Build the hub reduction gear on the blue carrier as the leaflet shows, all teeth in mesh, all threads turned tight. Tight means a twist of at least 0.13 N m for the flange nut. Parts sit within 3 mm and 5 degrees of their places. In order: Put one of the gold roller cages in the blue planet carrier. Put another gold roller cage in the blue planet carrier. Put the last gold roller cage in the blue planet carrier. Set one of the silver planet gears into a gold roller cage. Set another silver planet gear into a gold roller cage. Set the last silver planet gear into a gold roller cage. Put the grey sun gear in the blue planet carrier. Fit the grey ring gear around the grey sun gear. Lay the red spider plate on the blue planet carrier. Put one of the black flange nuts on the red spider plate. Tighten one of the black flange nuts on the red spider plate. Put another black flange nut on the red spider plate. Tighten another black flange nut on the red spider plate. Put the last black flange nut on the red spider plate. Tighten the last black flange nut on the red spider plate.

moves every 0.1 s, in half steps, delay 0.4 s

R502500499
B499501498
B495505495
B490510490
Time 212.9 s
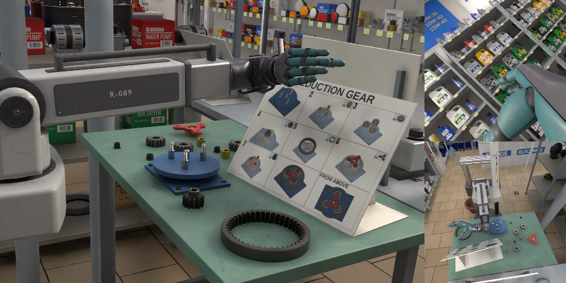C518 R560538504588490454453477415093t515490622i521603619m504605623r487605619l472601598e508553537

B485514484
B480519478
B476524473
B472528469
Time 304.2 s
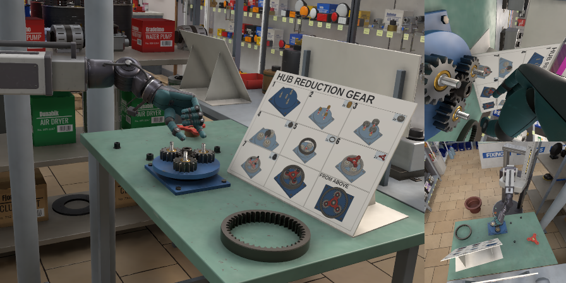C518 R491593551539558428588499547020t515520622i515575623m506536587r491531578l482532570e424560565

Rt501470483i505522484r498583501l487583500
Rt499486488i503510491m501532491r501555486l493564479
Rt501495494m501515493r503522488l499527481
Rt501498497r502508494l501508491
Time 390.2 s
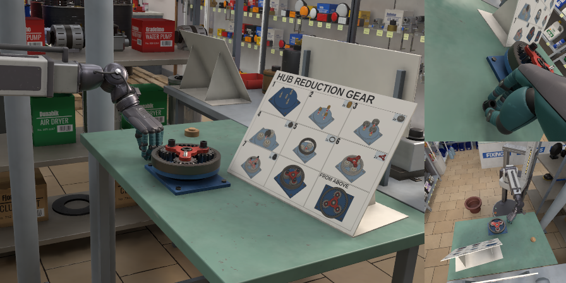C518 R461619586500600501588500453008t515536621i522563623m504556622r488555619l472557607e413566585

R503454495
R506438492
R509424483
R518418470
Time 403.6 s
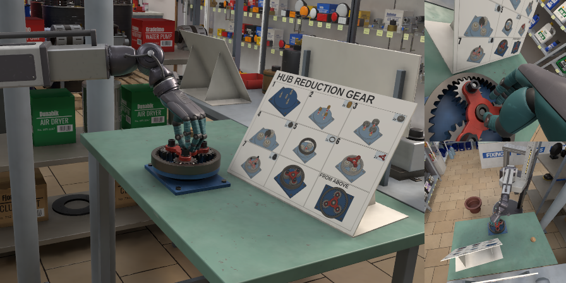C518 R489600552500600499587500451024t515528622i521567623m504567623r487573620l472569608e438551558

R548500534i500498500
R544500564m500501500
R519502563
R493502540
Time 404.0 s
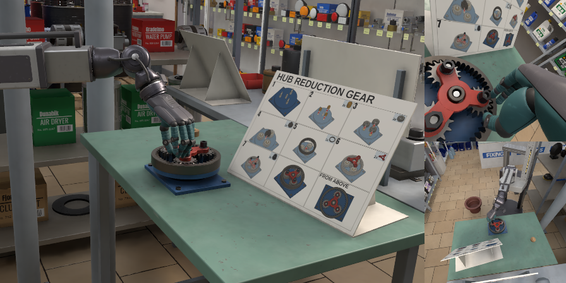C518 R484600541500600500587500451025t515528622i521569623m504567623r487567619l472569608e433551549

R473502493
R461500453
R457502431
R464502434r500494499
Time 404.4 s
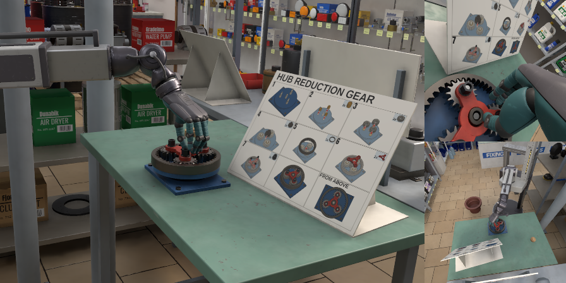C518 R491600552500600500587500451023t515528622i521567623m504567623r487567619l472569608e441551558

R495500456i499498499m499492498r500498500
R528498490i499493499m500498500
R546500535i500498499r500501500
R542500565
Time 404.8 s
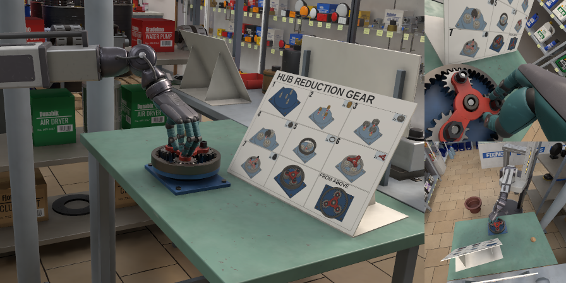C518 R485601546501600500588500452028t515528622i522570624m504573624r487569620l472569608e434551553

R521500563i500501500
R495500539
R471502494
R459502454
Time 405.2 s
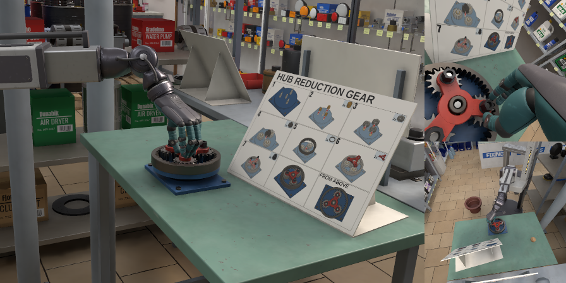C518 R489601544500600500587500451023t515528622i521566623m504567623r487567619l472569608e438551552

R457502433r500495499
R464500427m499498499r500492499
R494500452m499491498r500497500
R522500477i496492499m499496499
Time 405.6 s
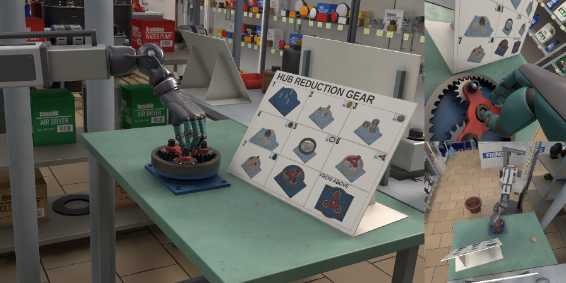C518 R489601552500600500587500451022t516530622i521567623m504567623r488573620l472569608e438551558

R528500509m499499500r500501500
R517500522i500499500
R505500515m500501500
hold
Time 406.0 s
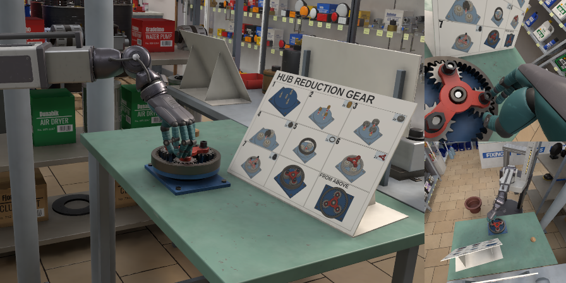C518 R484601541500600500588500452025t515528622i522570623m505567623r487566619l472569608e433551549

hold
hold
R499500498500522500500t500502500i500498500m500498500r500498500l500504500
R502500499500540500500t500505500i500495500m500495500r500495500l500501500
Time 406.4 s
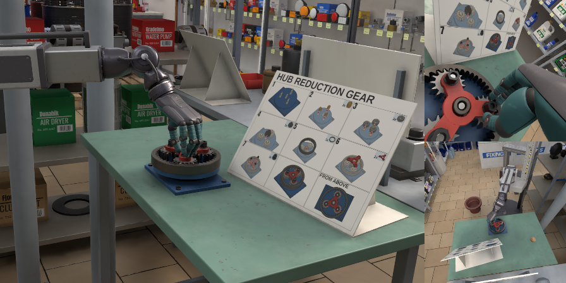C518 R488601544500600500587500451024t515528622i521567623m504567623r487567619l472569608e437551551

R504500499500528500500t500505500i500495499
R502502499t500505500i500495499m500495500r500495500
R500502500500502500500t499500500i500497499m500495500r500495500
R501500498i500503501m500495500r500495500
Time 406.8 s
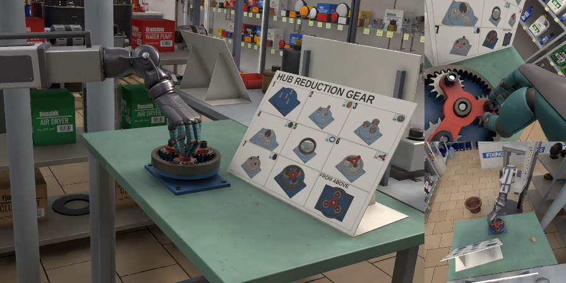C518 R487601544500600500581500442022t515529622i521566623m504566623r487566619l472571608e437551553

Rm500497500r500495500l500505500
R501500498500502500500t501514495i500496499m500497498r500498500l500504500
Rt503524490i499488497m501495497
Rt502517494i499493498m501496498
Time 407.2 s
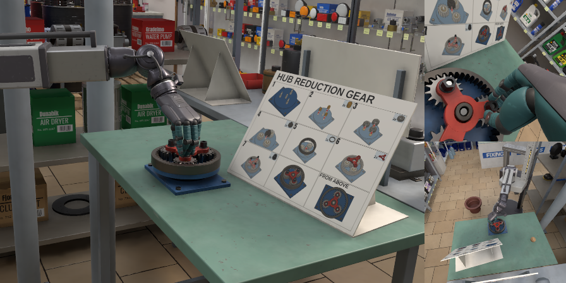C518 R488601545500600500576500435014t515532622i521562622m504560623r487560619l472570608e439552556

Rt502518493i499493498m501494497
Rt503521491i500491497m500493496
Rt504526488i500488496m500491496
R501498498500506500500t504529486i500486496m500490496l500499500
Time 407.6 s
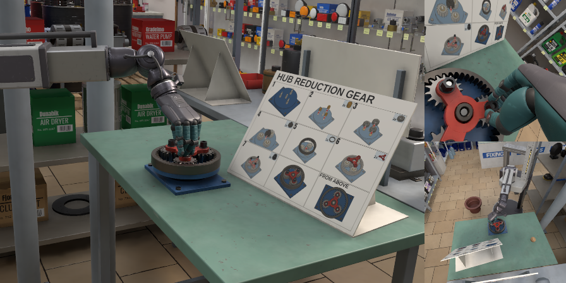C518 R488601545500600500575500434011t515534621i521561622m504559623r487557619l472574608e440552556

R501498496500514500500t505531483i499485495
R503498495500520500500t504530484m501489495
R503498495500524500500t504531484i498483495m501488495r500499500l500498500
R501498496500526500500m502487494l500497500
R501498496500526500500
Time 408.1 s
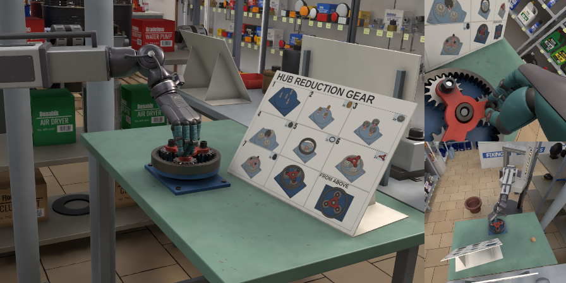C518 R488601545500600500574500433009t515535621i522561622m503559623r487557619l472574608e440552557

R500498494500528500500
R498498494500528500500t502529484i500486495l500497500
R498498494500528500500
R498498494500528500500
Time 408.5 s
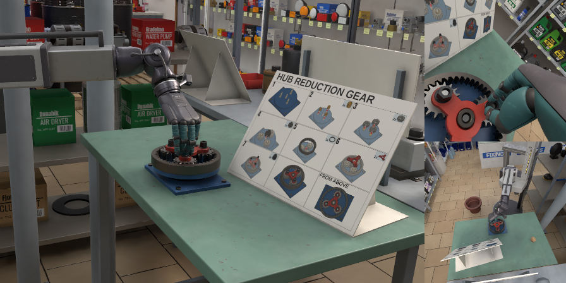C518 R488601545500600500560500420007t517537621i521559622m504560623r487556619l472571608e443552560

R498500494500528500500i498488495m500484492l500498500
R498498494501526502500
R498498494501526502500
R496498495500526500500t506530484l501498500
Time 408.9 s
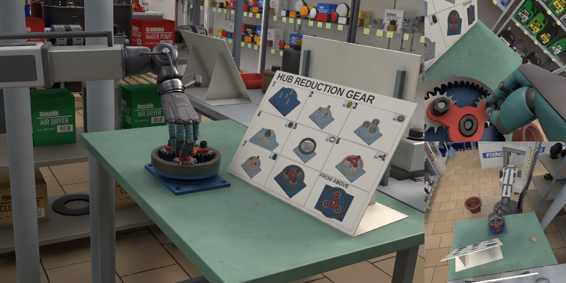C518 R488601545500600500545500411007t515537621i522558622m505561623r487556619l472568608e447551563

R496498495500520500500
R496498495500514500500
R494498495500512500500t509530484i499490497m500482492l500498500
R494498495501510502500
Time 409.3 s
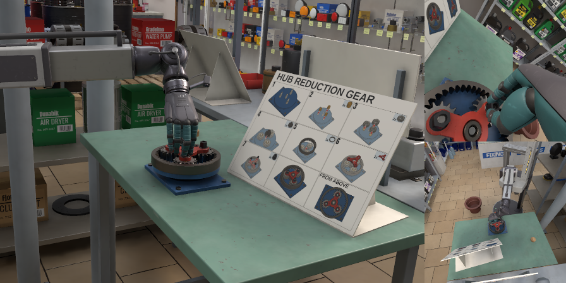C518 R489601545500600500524500403008t512536621i522556622m505562624r487556619l472567608e453551565

R494498495501510502500
R496498495500510500500t510531484m499481491l500498500
R496498495500510500500
R494498495500510500500t512531483l500498500
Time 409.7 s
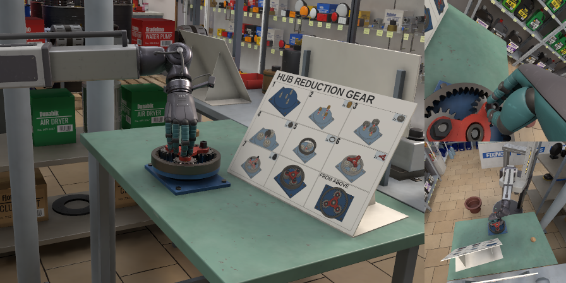C518 R489601545500600500514500401008t511536621i522556621m506562624r487556619l473564608e456551566

R494498495500510500500i498492497m497480490l500498500
R494498495500512500500
R499498498500500500500t513531483l500498500
Ri498490496m502486493l500498500
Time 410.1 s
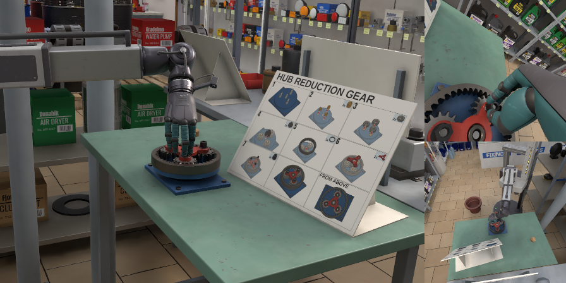C518 R489601544500600500508500400008t511536621i522555621m508563624r487556619l473562608e458551567

hold
Ri498489496m503487494l500497500
hold
R499500498500500500500t513530484m502485493
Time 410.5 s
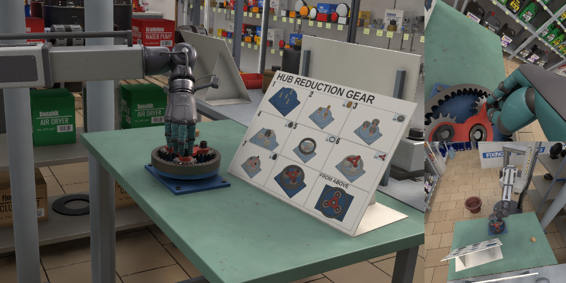C518 R489601545500600500506500400005t512537621i522556621m501559622r487556619l473560608e459551567

hold
hold
Rt513529484i497487495l500501500
hold
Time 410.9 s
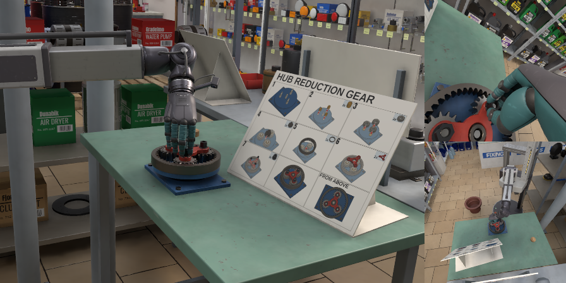C518 R488601545500600499507499400006t512538621i523557622m503560623r487556619l473557607e458551567

Rt507515494i499493498m502492497
Rt499500500i501500500m501500500l500499500
Rm500501500r500501500l500499500
Rt500500499i500501500l500501500
Rt501500499i500501500m500500499r500502500l500502500
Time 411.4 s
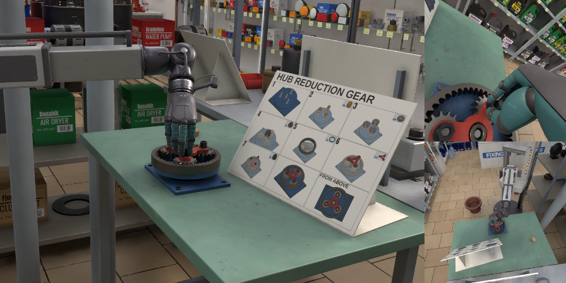C518 R489601545500600499507499400006t514538621i522558622m502560623r487556619l473557608e458552567

Rt501500499i500502500m500501499r500502500l500503500
Rt501496499i500506500m500505499r500506500l501503500
Rt502492501i500511501m501507500r500508500l500507500
Rt502492501i499512500m502504500r500508500l500507500
